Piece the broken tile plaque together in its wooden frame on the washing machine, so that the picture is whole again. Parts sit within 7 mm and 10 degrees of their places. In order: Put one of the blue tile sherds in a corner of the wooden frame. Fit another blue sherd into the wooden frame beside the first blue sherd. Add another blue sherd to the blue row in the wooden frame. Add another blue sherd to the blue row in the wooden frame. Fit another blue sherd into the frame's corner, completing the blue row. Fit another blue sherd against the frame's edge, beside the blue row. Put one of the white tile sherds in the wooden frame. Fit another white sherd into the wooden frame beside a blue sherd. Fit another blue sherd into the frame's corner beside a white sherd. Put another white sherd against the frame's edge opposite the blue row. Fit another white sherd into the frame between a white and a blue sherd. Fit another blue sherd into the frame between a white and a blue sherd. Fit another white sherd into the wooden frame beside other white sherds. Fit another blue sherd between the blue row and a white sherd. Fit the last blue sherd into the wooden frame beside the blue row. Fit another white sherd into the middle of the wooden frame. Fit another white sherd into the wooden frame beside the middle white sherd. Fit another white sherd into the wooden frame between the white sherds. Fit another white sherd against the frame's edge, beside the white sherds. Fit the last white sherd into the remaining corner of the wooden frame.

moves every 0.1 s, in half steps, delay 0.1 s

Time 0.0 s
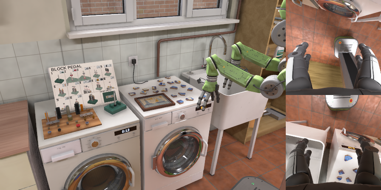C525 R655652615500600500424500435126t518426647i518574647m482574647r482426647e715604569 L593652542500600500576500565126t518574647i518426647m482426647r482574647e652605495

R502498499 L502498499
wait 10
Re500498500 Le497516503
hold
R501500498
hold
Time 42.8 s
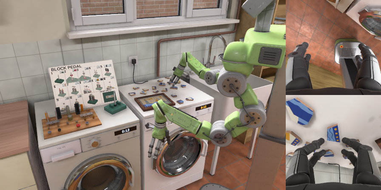C525 R559675678465592517456499410045t518469647i518531647m482530647r482470646e617632600 L519696495500600500556500583126t518574647i518426647m482426647r482574647e588651466

R501506498
R501516498502500501500
R501524498
R501524498t500503500i500497500m500497500r500502500
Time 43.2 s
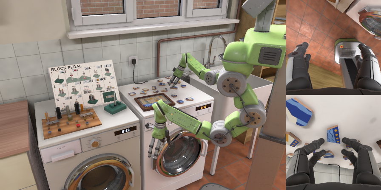C525 R559677678465592517456500410045t518469647i518531647m482530647r482470646e617633600 L519696495500600500556500583126t518574647i518426647m482426647r482574647e588651466

R501518498t500509500i500491500m500491500r500508500
R501508498t500512500i500488500m500488500r500512500
R501502498t500512500i500488500m500488500r500512500
R502502499t500502499i500496499m500497499r500502499
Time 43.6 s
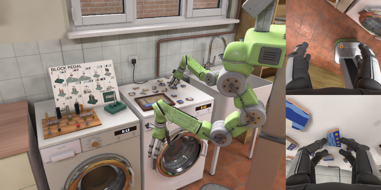C525 R559681678465592517456500410032t518477647i518525647m482522647r482478647e617634600 L519696495500600500556500583126t518574647i518426647m482426647r482574647e588651466

Rt500506496i500488495m500493496r500506497
R502502499t500512494i500480492m500488494r500511494
R502496499t500514494i500479492m500486494r500514494
R501488498t500516495i500479493m500489496r500511496
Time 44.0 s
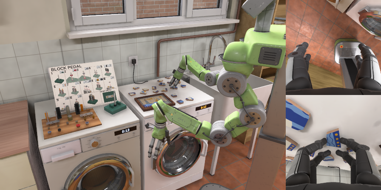C525 R559681678465592517456500410030t518477646i518524646m482511643r482488643e617634600 L519696495500600500556500583126t518574647i518426647m482426647r482574647e588651466

R499474496t500511497i500485496m500500501r500500501
R496460486500498500500t500507499i500490498m500508504r500492504
R486454461500492500500
R473458432498484501500i500489497m500505502
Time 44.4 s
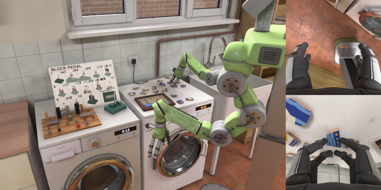C525 R558675676465592517457500410031t518477647i518524647m482510643r482488643e617633599 L519696495500600500556500583126t518574647i518426647m482426647r482574647e588651466

R459474401496476501500i500488497m500501500r500499500
R448486382494470500500t500510497i500486496m500497499r500503499
R443496368494466500500t500511496i500484495m500495498r500505498
R444498366492466500500t500513495i500482494m500494497r500506497
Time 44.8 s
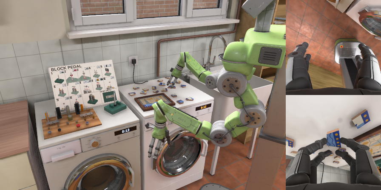C525 R550671656462592508473498404031t518477647i518524647m482512644r482487644e616636591 L519696495500600500556500583126t518574647i518426647m482426647r482574647e588651466

R444500366492466500500t500514495i500480493m500494497r500506497
R442500365492464498500t500515495i500478492m500494497r500506497
R442502365494464498500t500514495r500504499
R444502366494466498500m500497499
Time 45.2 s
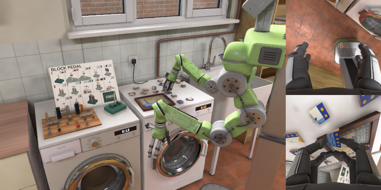C525 R538671628463593495497494400030t518478647i518524647m482506641r482492641e613639581 L519696495500600500556500583126t518574647i518426647m482426647r482574647e588651466

R451506378494470500500
R458506397494474500500
R473506432494482498500
R485506463496490499500t500512496i500481494m500501500r500499500
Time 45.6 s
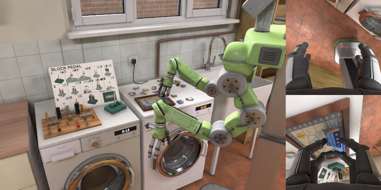C525 R529672605465593485516490402030t518478646i518524647m482506641r482493641e610640573 L519696495500600500556500583126t518574647i518426647m482426647r482574647e588651466

R496502486t500508497i500487496m500506502r500494502
R501500496t500506498i500489497m500508503r500492503
hold
Rt500507498
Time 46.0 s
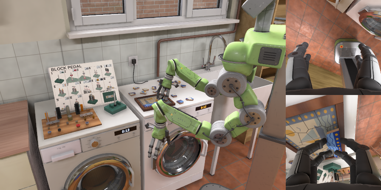C525 R528673602466593483519489402031t518477647i518524647m482512643r482487644e609641572 L519696495500600500556500583126t518574647i518426647m482426647r482574647e588651466

Rm500501500r500499500
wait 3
R502500501
hold
hold
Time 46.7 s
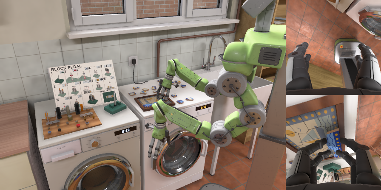C525 R528673602466592483519489402031t518477647i518524647m482514644r482485644e609641572 L519696495500600500556500583126t518574647i518426647m482426647r482574647e588651466

hold
R502500499500498500500
R503502497
R503508497
R502512499
R502514499
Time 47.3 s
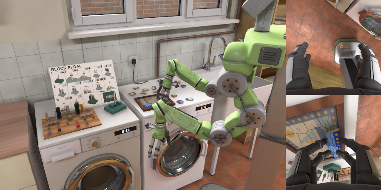C525 R528674602466593483520489403031t518477647i518524647m482514644r482485644e610641572 L519696495500600500556500583126t518574647i518426647m482426647r482574647e588651466

R502512499
R501508498
R501504498
R501500498
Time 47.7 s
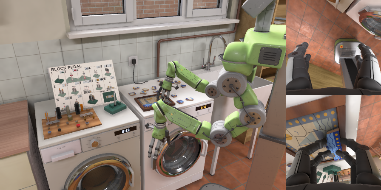C525 R528677602466593483520489403031t518477647i518524647m482514644r482485644e610642571 L519696495500600500556500583126t518574647i518426647m482426647r482574647e588651466

R501500496499498502500t500506498i500492498
Rt500502499i500497499
R502498499499500502500t500499500i500501500
Rt500499500i500501500m500502500r500498500
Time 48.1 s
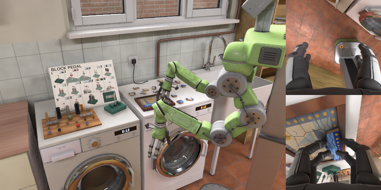C525 R528677601466592482521489403032t518477647i518524647m482514644r482485644e610642571 L519696495500600500556500583126t518574647i518426647m482426647r482574647e588651466

Rt500498500i500502500m500503500r500497500
R502496499t500498500i500502500m500504500r500496500
R502492499t500495500i500505500m500508501r500492501
R504480499t500495500m500511502r500489502
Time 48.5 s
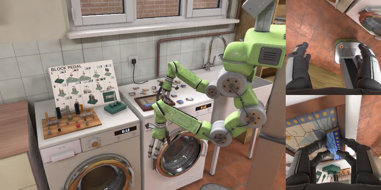C525 R528677601465592482520489403036t518474647i518527647m482516644r482483644e611642571 L519696495500600500556500583126t518574647i518426647m482426647r482574647e588651466

R512472501502496501500t500499500i500501500m500509502r500492502
R537468508504488501500t500496500i500503500m500511502r500490502
R565472514505480504500i500503500r500493501
R598484521507470504500
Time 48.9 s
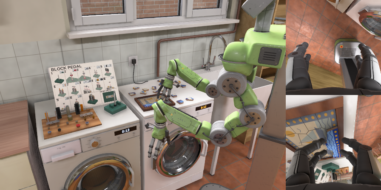C525 R531672602465592482524490403043t518470647i518530647m482527646r482473646e612641571 L519696495500600500556500583126t518574647i518426647m482426647r482574647e588651466

R618500525509464505500m500503500
R618514525509464505500
R602524522508468502500
R569522515506476502500
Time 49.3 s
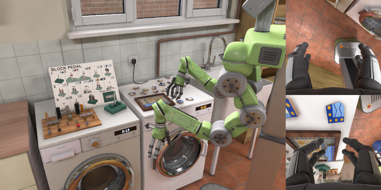C525 R552671607466592480545497411049t518467647i518533647m482533646r482468647e624642569 L519696495500600500556500583126t518574647i518426647m482426647r482574647e588651466

R538516506504486501500
hold
hold
hold
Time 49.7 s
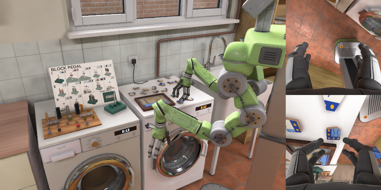C525 R562675609467592479555500416049t518467647i518533647m482533646r482468647e629642566 L519696495500600500556500583126t518574647i518426647m482426647r482574647e588651466

L502498499
R502500499
R502510499
R502520499
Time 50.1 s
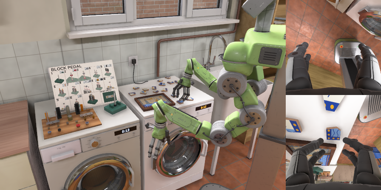C525 R562675609467592479555500416049t518467647i518533647m482533646r482468647e629642567 L519696495500600500556500583126t518574647i518426647m482426647r482574647e588651466

R502526499498500499500
R502526499t500503500i500497500m500497500r500503500
R501520498501500498500t500509500i500491500m500492500r500508500
R501512498t500512500i500488500m500488500r500512500
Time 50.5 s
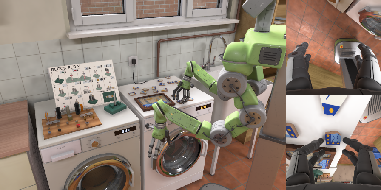C525 R562680609468592478555499416047t518469647i518532647m482532646r482469647e629644566 L519696495500600500556500583126t518574647i518426647m482426647r482574647e588651466

Rt500512500i500487500m500488500r500512500
Rt500501500i500497500m500499500r500501500
R502504499499500502500t500506498i500490497m500496498r500505498
Rt500511495i500482493m500490495r500511495
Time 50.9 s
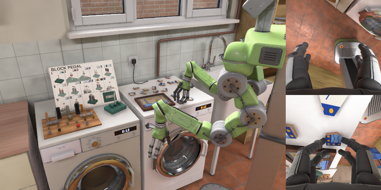C525 R562681609468592479555500416037t518474648i518528648m482522646r482478647e629644566 L519696495500600500556500583126t518574647i518426647m482426647r482574647e588651466

R502500501t500515494i500478492m500484493r500516493
R502492501m500488496r500512495
R500474500500502500500t500517495i500477493m500492498r500508498
R498460499500508500500t500512497i500483496m500502502r500497502
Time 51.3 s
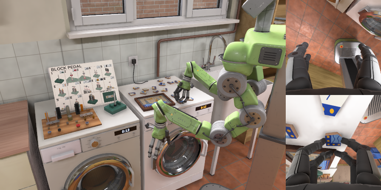C525 R562680609468592478555500416035t518475646i518526646m482508641r482493640e629644566 L519696495500600500556500583126t518574647i518426647m482426647r482574647e588651466

R493456504502524501500t500508498i500488498m500508504r500491504
R487460509502542501500
R481472509502562499500r500495502
R476484512502576499500i500487497
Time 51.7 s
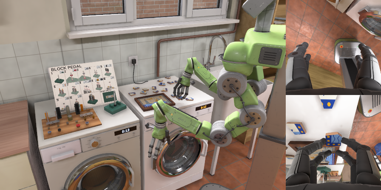C525 R560672611464592487536500407036t518475647i518527647m482514644r482486644e629643566 L519696495500600500556500583126t518574647i518426647m482426647r482574647e588651466

R474494511502584499500t500510497i500485496m500499499r500502499
R476498510502588499500t500511497i500483495m500496498r500504498
R479500509502588499500t500513496i500481494m500494498r500506498
R479498509502588499500t500514496i500479494m500494498r500506498
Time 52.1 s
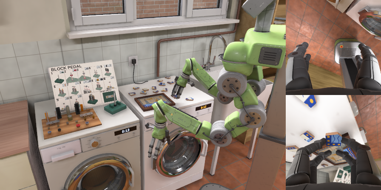C525 R554671614465593510477502403035t518475647i518527647m482513643r482488643e628648563 L519696495500600500556500583126t518574647i518426647m482426647r482574647e588651466

R481498507502588499500t500515495i500477493m500494498r500506498
R482498505503588497500t500516495i500476492m500495498r500505498
R485500502501588496500
R485498500501588498500
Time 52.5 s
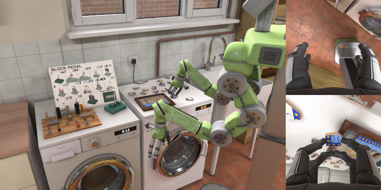C525 R551671616480593530425505434035t518476647i518527647m482507641r482493641e623649562 L519696495500600500556500583126t518574647i518426647m482426647r482574647e588651466

R488500499499586498500
R488498497499588498500
R491498495499588498500
R491498493499586498500
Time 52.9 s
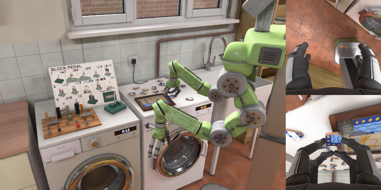C525 R548671616503594535401506491035t518476647i518527647m482507641r482493641e612645564 L519696495500600500556500583126t518574647i518426647m482426647r482574647e588651466

R493498490499586498500
R493498488499586498500
R494500486498586499500
R494502484496586499500
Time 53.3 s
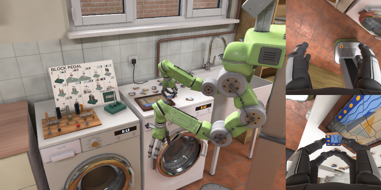C525 R547671614524593526414509550035t518476647i518527647m482507641r482493641e601636567 L519696495500600500556500583126t518574647i518426647m482426647r482574647e588651466

R497504482496578499500
R499506483498566499500
R500506485499544502500
R503506490499524502500
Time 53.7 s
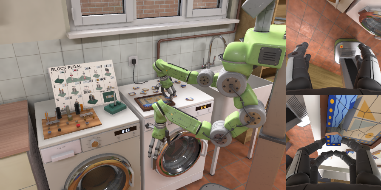C525 R546672610534594509450510586035t518476647i518527647m482507641r482493641e594622571 L519696495500600500556500583126t518574647i518426647m482426647r482574647e588651466

R504504495t500514496i500480494m500501501r500499501
Rt500509497i500486496m500507502r500493502e497492503
R502500499500500500500t500508498i500488497m500509503r500491503
Rm500507502r500493502
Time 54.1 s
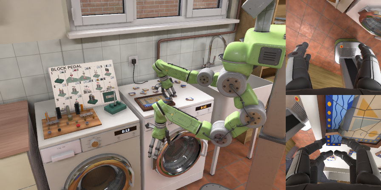C525 R546673609534594507455510589035t518475647i518527647m482510643r482490642e594621572 L519696495500600500556500583126t518574647i518426647m482426647r482574647e588651466

hold
hold
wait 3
R500500500500502500500
R498502499501504498500
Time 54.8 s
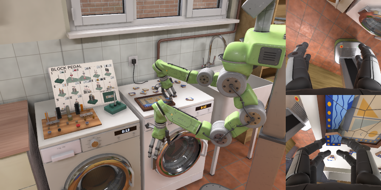C525 R546673609534594506455510589036t518475647i518527647m482515644r482485644e594621572 L519696495500600500556500583126t518574647i518426647m482426647r482574647e588651466

R498508499
R501512498
R502514499
R502512499
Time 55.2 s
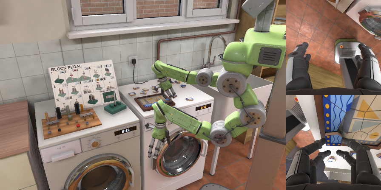C525 R546675609535593506457511590036t518475647i518527647m482516644r482485644e593622572 L519696495500600500556500583126t518574647i518426647m482426647r482574647e588651466

R502508499
R502504499
hold
R503500497t500507498i500491498
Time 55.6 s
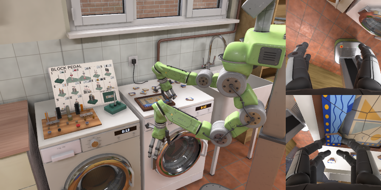C525 R546677609535593506457510590036t518475647i518527647m482516644r482485644e593624572 L519696495500600500556500583126t518574647i518426647m482426647r482574647e588651466

Rt500502499i500497499
R503498497501500498500t500499500i500501500
R502498499t500499500i500501500m500502500r500498500
Rt500498500i500502500m500503500r500497500
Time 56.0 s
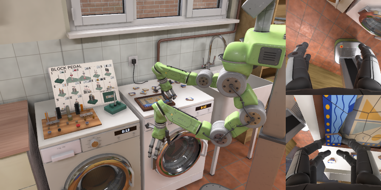C525 R546677608536593506457511590039t518474647i518528647m482516644r482485644e593624572 L519696495500600500556500583126t518574647i518426647m482426647r482574647e588651466

R502494501t500498500i500502500m500504500r500497500
R502490501t500495500i500506500m500508501r500492501
R503480503t500494500i500506500m500513502r500487502
R506472508502500501500t500499500i500500499m500508502r500491502
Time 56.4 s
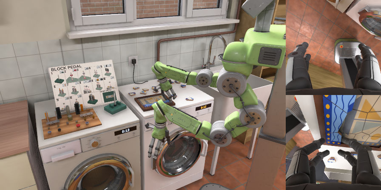C525 R546675609536593506457511590048t518469647i518533647m482524645r482477645e593622572 L519696495500600500556500583126t518574647i518426647m482426647r482574647e588651466

R517468530504502501500m500506502r500493502
R531472554506502500500m500502501r500497501
R545484585508504500500i500498500e516498531
R553500602510504501500m500501500e519510536
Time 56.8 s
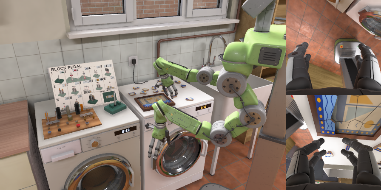C525 R550670617536593509458508590045t518470647i518531646m482529647r482471647e595619574 L519696495500600500556500583126t518574647i518426647m482426647r482574647e588651466

R553516602510504501500
R547522586510504501500
R530520556508502500500
R517514530
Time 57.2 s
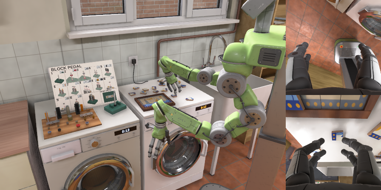C525 R559673636536592513461502592044t518470647i518530646m482530647r482471647e598623581 L519696495500600500556500583126t518574647i518426647m482426647r482574647e588652466

hold
R504500501
hold
hold
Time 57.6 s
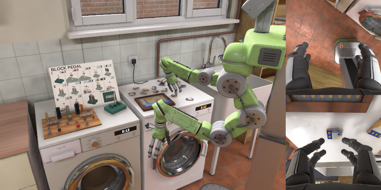C525 R560675639536592515461501592044t518470647i518530646m482530647r482471647e599625583 L519696495500600500556500583126t518574647i518426647m482426647r482574647e588652466

R501510498502500501500
R501520496
R501526496
R501524498t500504500i500498500m500497500r500503500
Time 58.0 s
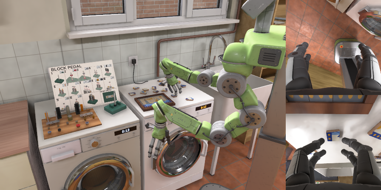C525 R560678639536592515461500592044t518470647i518530646m482530647r482471647e599627582 L519696495500600500556500583126t518574647i518426647m482426647r482574647e588652466

R502518499t500509500i500492500m500491500r500508500
R502510499t500513500i500488500m500488500r500512500
R502504499t500512500i500488500m500487500r500512500
R502502499501500498500t500503499i500498499m500497499r500502499
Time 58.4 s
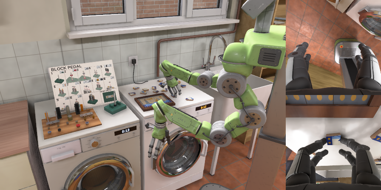C525 R560681638535592515461500592031t518477648i518525647m482521647r482479647e599630582 L519696495500600500556500583126t518574647i518426647m482426647r482574647e588652466

Rt500508496i500489496m500493496r500506497
R502504501t500512494i500481493m500488494r500512494
R502498501t500514494i500479492m500486494r500514494
R502490499t501516495i500478493m500488496r500512496
